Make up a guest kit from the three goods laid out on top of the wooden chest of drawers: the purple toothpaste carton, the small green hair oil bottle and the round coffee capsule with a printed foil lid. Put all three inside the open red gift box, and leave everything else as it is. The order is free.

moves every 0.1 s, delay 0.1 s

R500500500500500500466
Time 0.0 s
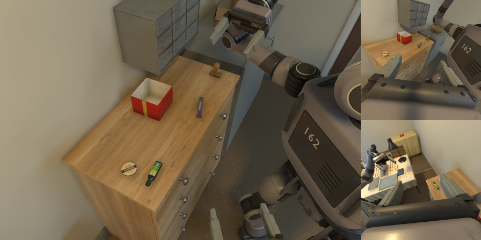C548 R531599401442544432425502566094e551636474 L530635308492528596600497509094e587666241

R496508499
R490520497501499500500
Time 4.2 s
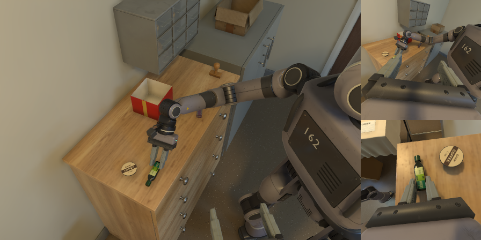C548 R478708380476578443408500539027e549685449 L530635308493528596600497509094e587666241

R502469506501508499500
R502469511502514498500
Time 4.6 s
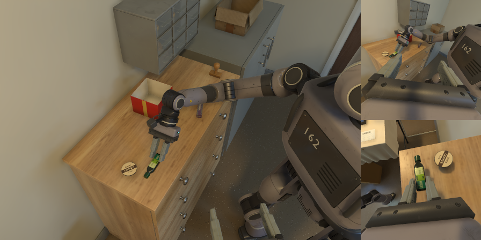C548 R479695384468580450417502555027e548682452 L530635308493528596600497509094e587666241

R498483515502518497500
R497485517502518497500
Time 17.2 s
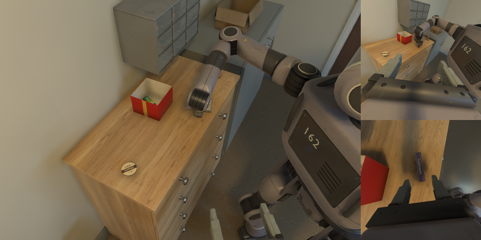C548 R519697441509580560599501485055e547639471 L530635308493528596600497509094e587666240

R500500500
hold
R500501501
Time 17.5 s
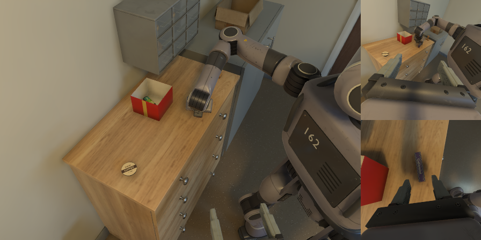C548 R520697441509580559599500485055e547639471 L530635308493528596600497509094e587666240

R501510507
R502520514
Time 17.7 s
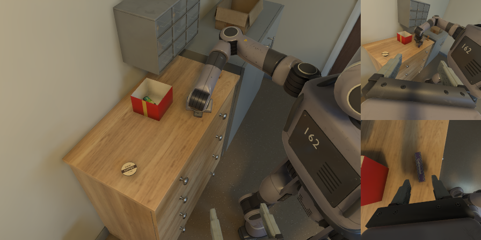C548 R520699442509580559599501485055e548639471 L530635308493528596600497509094e587666240

R503526519500499499500
R503526519
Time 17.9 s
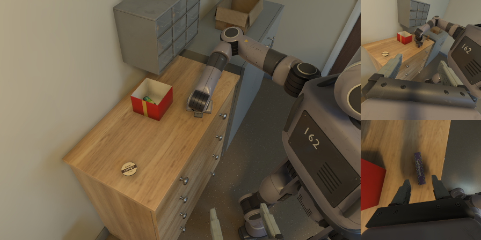C548 R520706447509580560599500485055e550641473 L530635308493528596600497509094e587666240

R503521515
R502515510500500500460
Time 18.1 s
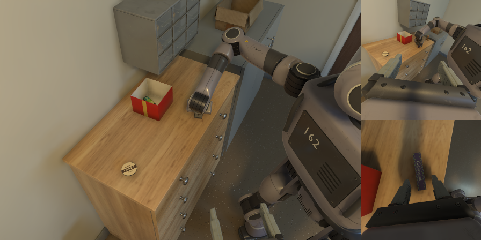C548 R521710450509580560599500485055e552642474 L530635308493528596600497509094e587666240

R501509506
hold
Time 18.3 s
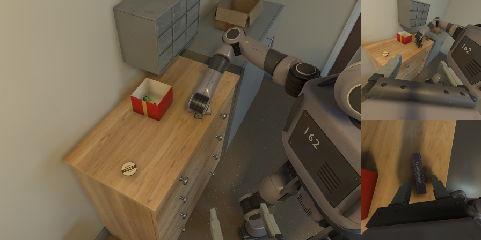C548 R521711451509580560599500485055e552642475 L530635308493528596600497509094e587666240

hold
hold
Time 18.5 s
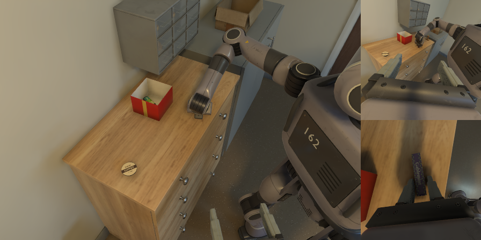C548 R521712451509580560599500485022e553642475 L530635308493528596600497509094e587666240

hold
R500500500
hold
R500500500500500500490
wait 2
R499489499
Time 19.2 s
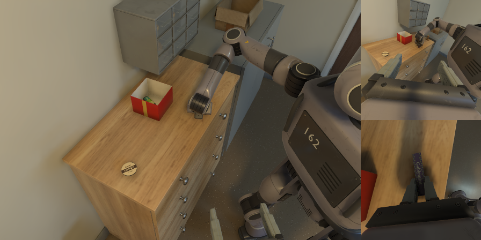C548 R521711451509580560599500485022e553642475 L530635308493528596600497509094e587666240

R497478498500498500500
R493470494499493498500
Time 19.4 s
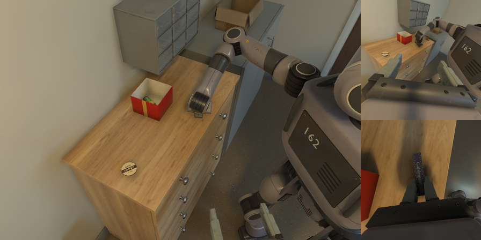C548 R520707451508580560599500487022e553641476 L530635308493528596600497509094e587666240

R489467490499488496500
R486471488498484495500
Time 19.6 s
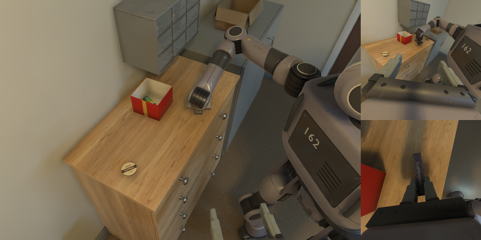C548 R518700449505580559600497495022e553640475 L530635308493528596600497509094e587666240

R485477487498483495500e493490495 Le500499500
R484480487499483495500
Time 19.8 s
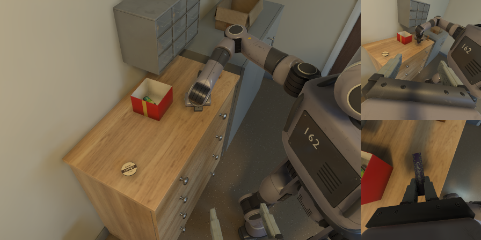C548 R515695446501581558599493508022e552638475 L530635308493528596600497509094e587666240

R482481487499483495500
R481482488498483495500
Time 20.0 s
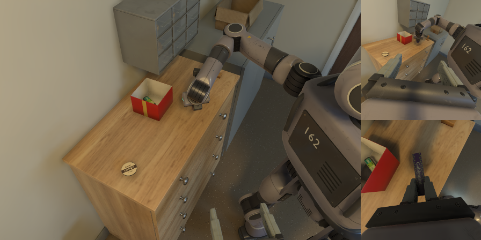C548 R511691443496582557597489521022e550636473 L530635308493528596600497509094e587666240

R480482490498483495500
R480482491498483495500
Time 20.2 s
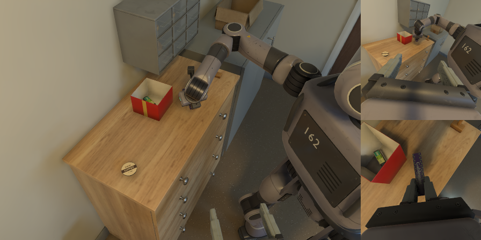C548 R507687441492583555593486533022e549635472 L530635308493528596600497509094e587666240

R479483493498483495500
R477484497498483495500
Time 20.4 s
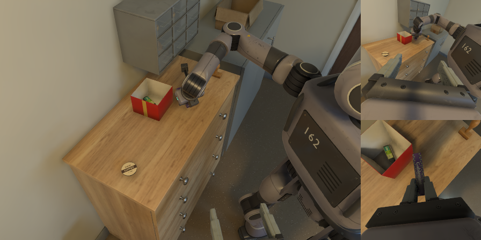C548 R502682439488585552586483548022e548634471 L530635308493528596600497509094e587666240

R475485499499483495500
R475488502499483495500
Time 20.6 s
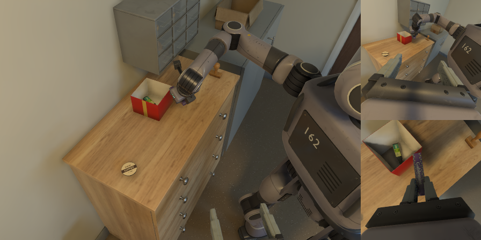C548 R496679439485586549578480559022e547632470 L530635308493528596600497509094e587666240

R475491506498483495500
R475493510498482495500
